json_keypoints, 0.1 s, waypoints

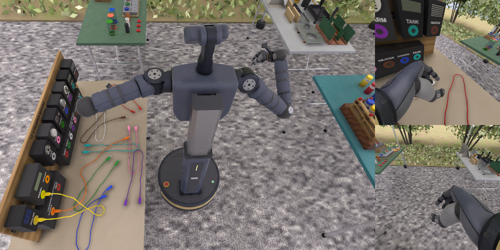R 406 -398 1118, 19 50 -85, 94 -34 0, 13, tips 15 27 124, 16 67 126, 6 43 74, -10 40 66, -22 39 60. L 334 567 902, 69 -25 -68, -34 -94 1, 14, tips 16 -26 125, 15 -67 125, 6 -43 74, -10 -40 66, -22 -39 60. Base. Camera -717 177 2057, 56 -9 -82, -8 -100 6
{"right": {"points": [383.9, -457.3, 1219.6, 390.7, -392.1, 1117.7, 421.8, -403.5, 1117.8], "thumb": [15.1, 27.2, 123.9], "index": [15.6, 67.4, 125.8], "middle": [6.1, 43.2, 74.4], "ring": [-10.1, 40.0, 66.4], "little": [-21.7, 39.3, 60.1]}, "left": {"points": [251.8, 597.7, 983.7, 328.3, 551.3, 902.0, 339.8, 583.0, 901.7], "thumb": [15.6, -26.5, 124.7], "index": [15.4, -67.0, 125.5], "middle": [6.4, -43.4, 74.1], "ring": [-9.9, -40.4, 65.9], "little": [-21.5, -39.3, 59.7]}, "base": [0.0, 0.0, 0.000]}

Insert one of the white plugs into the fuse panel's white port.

{"right": {"points": [384.3, -457.4, 1218.3, 391.6, -392.0, 1116.6, 422.5, -403.3, 1116.9], "thumb": [15.2, 27.1, 123.9], "index": [15.6, 67.1, 125.0], "middle": [6.0, 43.2, 74.5], "ring": [-10.2, 40.1, 66.2], "little": [-21.4, 39.3, 60.1]}, "left": {"points": [238.0, 638.1, 946.4, 322.0, 615.2, 862.0, 324.3, 649.7, 862.0], "thumb": [15.5, -26.5, 124.7], "index": [15.4, -66.9, 125.5], "middle": [6.4, -43.5, 74.3], "ring": [-10.0, -40.6, 64.5], "little": [-21.1, -39.4, 58.8]}, "base": [0.0, 0.0, -0.001]}
